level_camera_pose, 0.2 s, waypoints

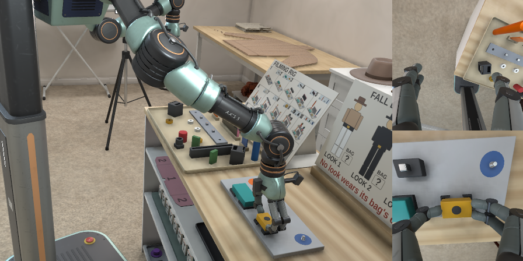R 227 613 829, 7 100 0, 31 -2 -95, 47, tips 0 -34 131, 12 30 130, -12 30 131. L -76 426 1702, 0 100 0, 60 0 -80, 126, tips 0 75 145, 12 -74 147, -12 -74 147. Base. Camera 643, 3 41 91, 100 -8 0
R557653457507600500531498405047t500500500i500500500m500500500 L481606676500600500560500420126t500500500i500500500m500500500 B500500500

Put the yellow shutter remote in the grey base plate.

R557654457506600500531498405032t500505499i500495498m500495498
